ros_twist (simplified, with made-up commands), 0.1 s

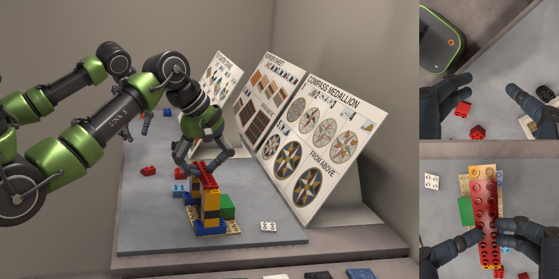R 506 -81 120, 4 -1 -100, -100 9 -4, 15, tips 0 -16 129, 12 16 131, -12 15 130. L 429 300 90, 0 0 -100, 84 55 0, 47, tips 0 32 145, 12 -32 146, -12 -32 146. Base. Camera 240 -845 495, 32 88 -34, 94 -33 3

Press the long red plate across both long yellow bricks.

right_twist: {linear: {x: 0.000, y: 0.000, z: 0.010}, angular: {x: 0.00, y: 0.00, z: 0.00}}
right_gripper: {position: 0.016}
right_thumb: {thumb_x: 0.000, thumb_y: -0.020, thumb_z: 0.005}
right_index: {index_x: 0.000, index_y: 0.025, index_z: 0.005}
right_middle: {middle_x: 0.000, middle_y: 0.025, middle_z: 0.005}
left_twist: {linear: {x: 0.000, y: 0.000, z: 0.000}, angular: {x: 0.00, y: 0.00, z: 0.00}}
left_gripper: {position: 0.047}
left_thumb: {thumb_x: 0.000, thumb_y: 0.000, thumb_z: 0.000}
left_index: {index_x: 0.000, index_y: 0.000, index_z: 0.000}
left_middle: {middle_x: 0.000, middle_y: 0.000, middle_z: 0.000}
cmd_vel: {linear: {x: 0.000, y: 0.000}, angular: {z: 0.00}}
